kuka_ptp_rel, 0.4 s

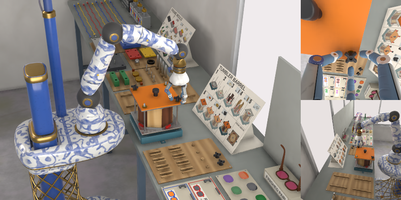R joints 18 15 12 103 -4 62 16, 483 -61 220, 0 0 -100, 93 -36 0, 51, tips 0 -33 147, 29 17 147, -29 17 147. Torso joints 540. Base. Camera -224 -1748 1349, 27 80 -53, 95 -32 0

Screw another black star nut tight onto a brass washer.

PTP_REL {A1 3.74, A2 1.03, A3 5.13, A4 -0.98, A5 -1.68, A6 0.36, A7 -35.75}
